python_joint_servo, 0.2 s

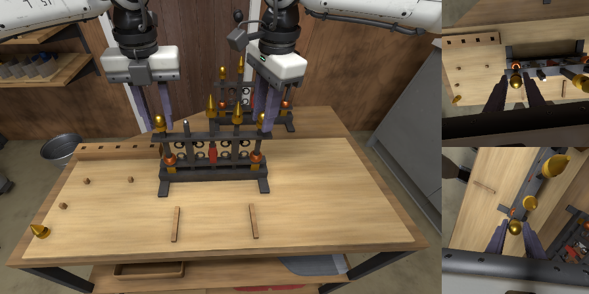R joints 109 24 -102 78 -72 90 -56, 527 -123 225, 0 0 -100, 95 31 0, 35. L joints 106 23 -97 77 -76 93 56, 529 119 225, 0 1 -100, 6 -100 -1, 36. Torso joints 360. Base. Head -3 46. Camera 151 -4 530, 69 -4 -72, -5 -100 0
right.servo_j([1.908, 0.413, -1.780, 1.355, -1.259, 1.572, -0.974])
right.gripper.move(0.035)
left.servo_j([1.855, 0.401, -1.697, 1.336, -1.321, 1.624, 0.979])
left.gripper.move(0.036)
torso.move(0.360)
base.move(0.000, 0.000, 0.000)
head.move(-0.053, 0.801)

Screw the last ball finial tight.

right.servo_j([1.876, 0.417, -1.730, 1.349, -1.293, 1.603, -1.458])
right.gripper.move(0.034)
left.servo_j([1.872, 0.396, -1.723, 1.328, -1.297, 1.612, 1.465])
head.move(-0.050, 0.801)
